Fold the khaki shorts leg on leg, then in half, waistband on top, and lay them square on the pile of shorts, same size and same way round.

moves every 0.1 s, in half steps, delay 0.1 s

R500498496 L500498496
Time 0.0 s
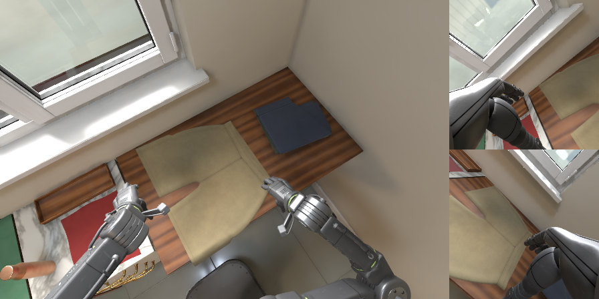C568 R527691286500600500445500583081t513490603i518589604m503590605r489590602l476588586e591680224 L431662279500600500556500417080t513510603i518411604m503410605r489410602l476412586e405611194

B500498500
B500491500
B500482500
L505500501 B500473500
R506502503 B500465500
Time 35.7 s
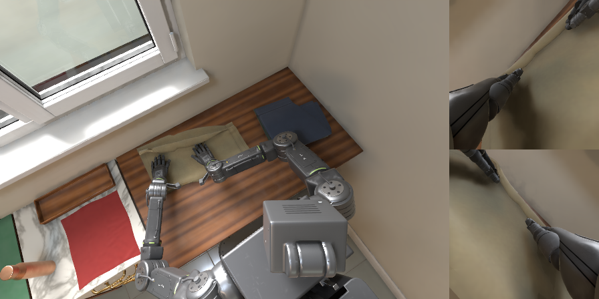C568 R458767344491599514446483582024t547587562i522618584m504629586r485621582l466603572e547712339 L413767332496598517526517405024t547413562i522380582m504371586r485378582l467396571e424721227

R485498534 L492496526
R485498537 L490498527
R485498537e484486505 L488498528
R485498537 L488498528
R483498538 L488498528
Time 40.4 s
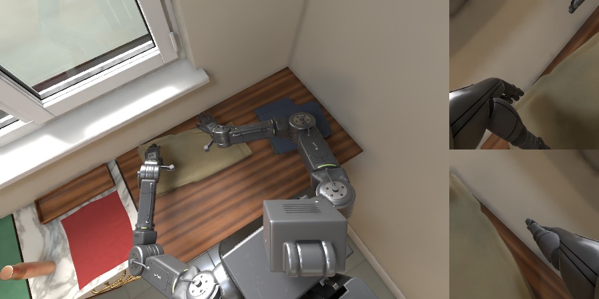C568 R465745373490598515446482582023t547587562i522618585m504629586r485621582l466603572e559697350 L411746344495598517526518405080t515511603i518410604m504410605r490409602l476412586e420713239

Rt512447532i497480514m500476516r502486513l503495505
Rt483429537i497481512m500473515r503481515l506493508
Rt451428525i498486507m500473510r503475514l508488511
Rt454453510m500483504r502482508
Rt472475498l503495504
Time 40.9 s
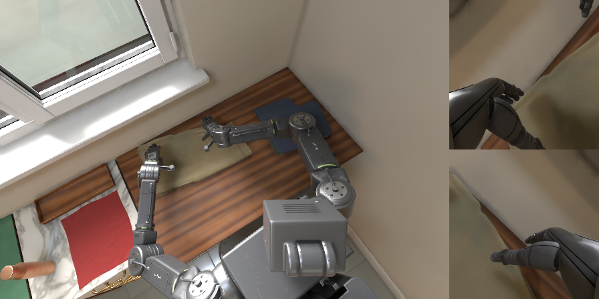C568 R465745373490598515446482582069t542514604i518592603m504598604r488601598l472596580e559697350 L411746344495598517526518405080t513511603i518410604m504410606r490409602l476412586e420713239

Rt490491497r501496501l502496502
Rt496496499 B500499500
Rr500499500 B500491500
B500476500
B500461500
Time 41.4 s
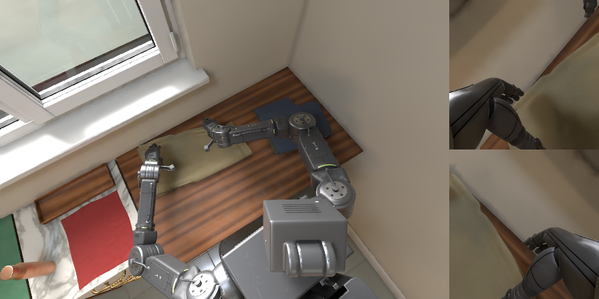C568 R466745373491598515446482582081t513489603i518589604m504590605r490590602l477585587e560697351 L412746344496598517526518405080t513511603i518410604m504410606r490409602l476412586e421713240

B500451499
B500447499
B500451499
B500462499
B500477500
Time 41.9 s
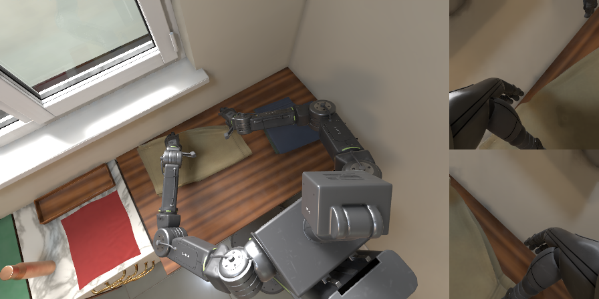C568 R488745388490598514446482582081t513489603i518589604m504590605r489590602l477585587e580697364 L434746359495598517526517405080t513511603i518410604m504410606r490409602l476412586e441713254

hold
hold
hold
hold
hold
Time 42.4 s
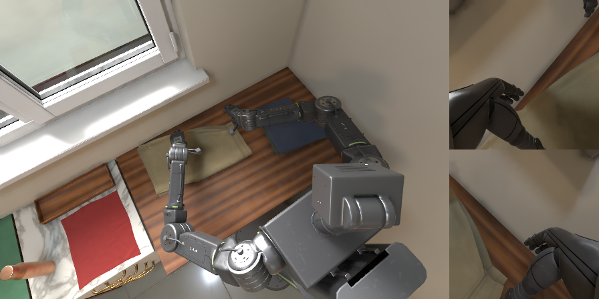C568 R491745390491598515446482582081t513489603i518589604m504590605r489590602l477585587e585697368 L437746361496598517526518405080t513511603i518410604m504410606r490409602l476412586e446713257

hold
hold
hold
R508494490500496500500r500499500 L507494500500504500500t500499500i500501500r500501500l500501500
R520492483500490500500t500502500i500498500m500498500r500498500l499502499 L516490504498506501500r500502500l500501501
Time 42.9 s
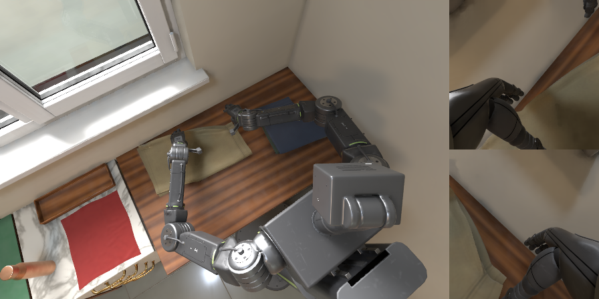C568 R492745390490598515446482582081t513489603i518589604m504590605r489590602l477585587e585697368 L437746362495598517526518405080t513511603i518410604m504410606r490409602l476412586e446713257

R529490478500486500500t500506502i500497501 L524486509498510501500t500493502i500504501m500503500
R533488474499484498500t499502501m500497500r500498500l499501500 L529486511497512499500t500499501i500501501r500502500l500502501
R536486470499482498500 L530486512497514499500l500501501
R536486467499480498500t500501500i500498500m500497500r500498500l500499501 L532486511497516499500t500501500i500501501m500502500r500502500l500501501
R537486464499476498500t500506501i500496501m500499500 L536484514497516499500
